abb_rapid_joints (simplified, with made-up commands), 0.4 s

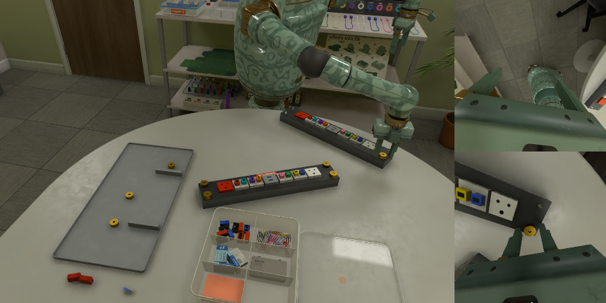R joints 96 23 -106 58 -110 86 -112, 627 -204 52, -1 0 -100, 85 52 -1, 36. L joints 105 65 -83 119 139 -121 97, 435 293 234, 0 0 -100, 0 -100 0, 110. Torso joints 256. Base. Camera 848 -1253 763, -52 60 -61, 75 66 1
T_ROB_R: MoveAbsJ [95.7,22.9,-105.9,58.0,-109.7,86.0,-111.6], v10, fine, tool0;
T_ROB_R: g_MoveTo 35.6;
T_ROB_L: MoveAbsJ [105.3,64.6,-83.3,119.5,138.6,-121.5,97.2], v10, fine, tool0;
T_ROB_L: g_MoveTo 110.0;
Set_torso [255.5];
Set_base [0.0,0.0,0.0];

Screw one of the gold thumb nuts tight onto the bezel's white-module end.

T_ROB_R: MoveAbsJ [96.0,23.0,-106.4,58.5,-109.3,85.6,-118.6], v10, fine, tool0;
Set_base [0.1,0.1,0.0];
